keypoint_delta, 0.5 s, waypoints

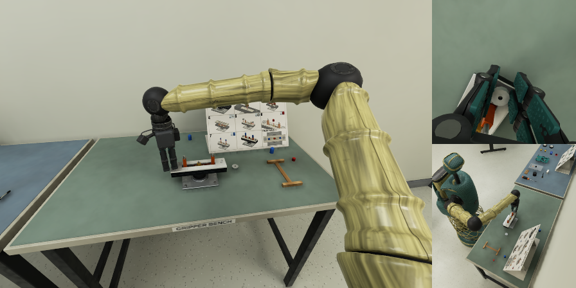R -173 395 502, 1 100 -1, -37 1 93, 25. Head -14 32. Camera 487, 0 53 85, 100 0 0

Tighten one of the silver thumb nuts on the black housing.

R504500519461501515540500485
